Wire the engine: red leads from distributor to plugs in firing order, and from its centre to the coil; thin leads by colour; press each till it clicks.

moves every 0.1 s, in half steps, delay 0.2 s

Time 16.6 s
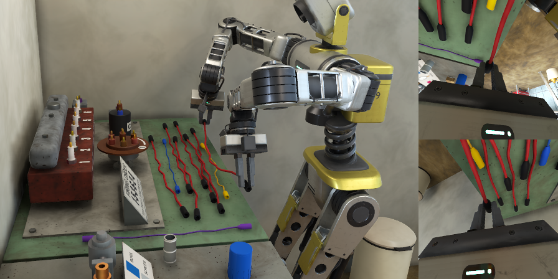C520 R499631649493590543400494498015e521558691 L527630523509590457596504529015e534555480

R450446479471514511500 L430434496528490518500
R442456477471514511500 L420446494528490518500
R437462475470514513500 L412454492526490517500
R430470475470514513500 L406462492524490516500
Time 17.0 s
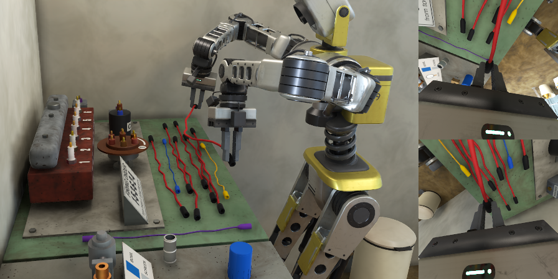C520 R490617645489597523401486511015e528555697 L514613523500597477592509538015e546549471

R429476474471514511500 L404470491524490516500e503500497
R428482470469514511500 L404476491525490519500
R428484470468514513500 L402478490525490519500
R430486470470514513500 L402484490524490516500
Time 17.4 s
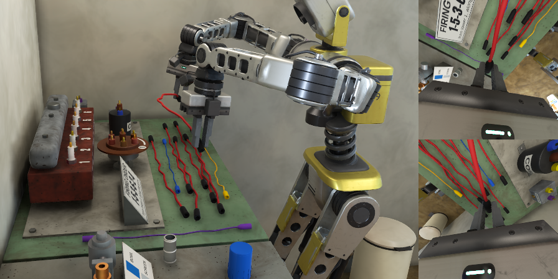C520 R475610640482598503405482525015e528555696 L494605521489599495588512547015e548550469

R429488468470514513500e487502489 L401486492524490516500
R431490466470514513500e484502486 L401486494525490519500
R435490468470514513500e485510489 L400488496527490520500
R441492468470514513500e488512492 L401486499527490520500
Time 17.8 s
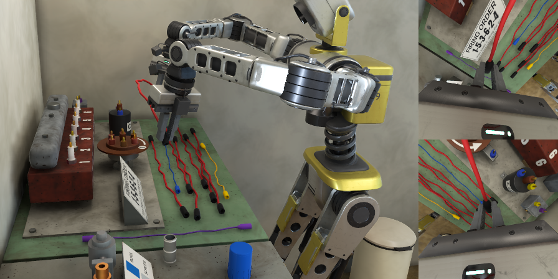C520 R459607633473595483410481539015e525556694 L472600519476596512582513556015e545553471

R446492467471514511500 L406486503529488520500
R453490459471514511500 L413484507529488520500
R460490451471514511500 L417486515528490518500
R466496438473512510500 L422492533524490516500
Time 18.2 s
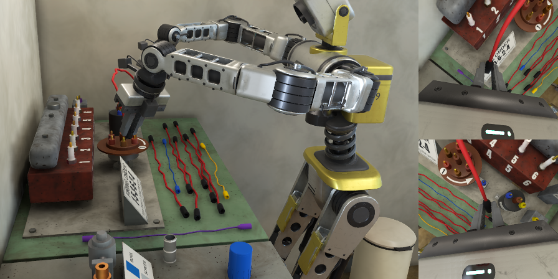C520 R446605625462586466417484553015e521558692 L451597518461587529575512565015e539557475

R473504423475512511500 L427498549522490516500
R483512412477512511500 L433504562522492516500
R491518406478510509500e472508465 L439510570520492515500
R494524405478510508500 L441516575521492513500
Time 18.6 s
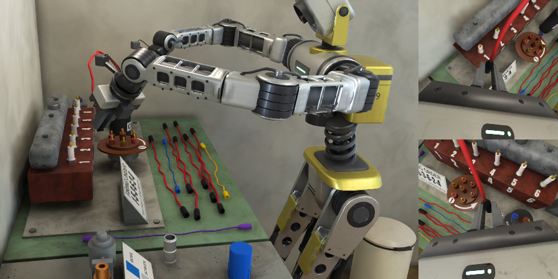C520 R438604612451574454423489563015e517561687 L434595524448575541569508572015e531562482

R492526404478510508500 L442518578519492513500
R485526411480510508500 L446518573517494512500
R480522422483508507500 L449516563514494509500
R481516443488506504500 L461512546511496506500
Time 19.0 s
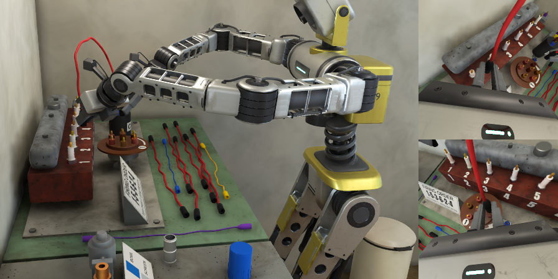C520 R436609591443563447429495570015e510564678 L420598539439562549564503577015e523568493

R485510463492504504500 L473508531507498504500
R491504482495502503500 L487504515
R497500495
hold
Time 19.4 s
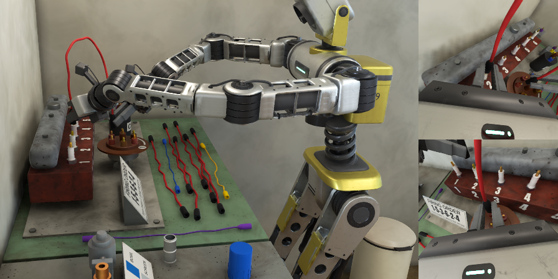C520 R432613578438555444433500574015e505571668 L412601550434555552562500579015e518572506

hold
hold
hold
R500508500 L499510502499500502500
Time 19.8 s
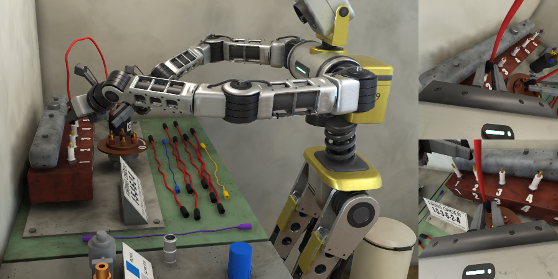C520 R432613577438554443433500574015e505571668 L411601551434555552562500579015e518572507

R498520499501500503500 L497520501
R498528499e501516498 L497530501
R497532501499500502500e501516498 L497534501498500499500
R499536502e499518496 L499536502
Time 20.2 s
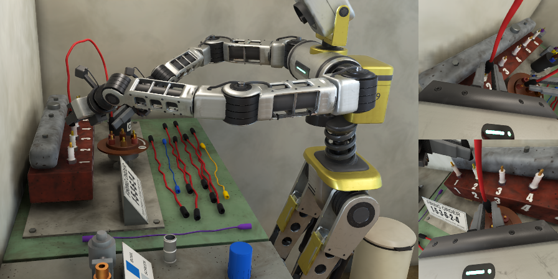C520 R432615577438554444433499574015e505573668 L411603551434554551561500579015e518574507

R500538500 L500536500
R500546500 L499550502
R500554500 L499558502499500497500
R499558502 L497560501
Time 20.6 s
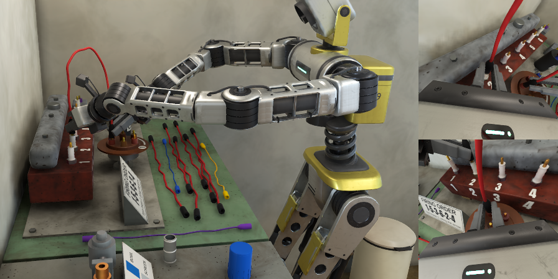C520 R432620577436552443433499574015e505576667 L411608551433553551561501579015e518577508

R498556499 L499566502
L497568501
hold
hold
